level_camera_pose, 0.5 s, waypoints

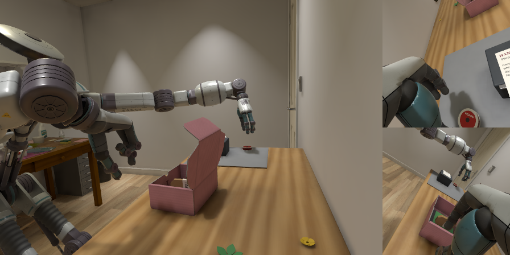R -176 172 562, 13 96 23, 42 -26 87, 21, tips 21 29 154, 23 87 155, 9 55 93. L 288 232 1285, 10 99 1, -9 0 100, 69, tips 21 -13 153, 30 -103 155, 6 -103 154. Base. Camera 351, -1 16 99, 100 6 0
R456543391513596523542474587021t500500500i500500500m500500500 L572558571510599501491500600069t500500500i500500500m500500500 B500500500

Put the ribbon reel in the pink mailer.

L572582571510599501491500600070
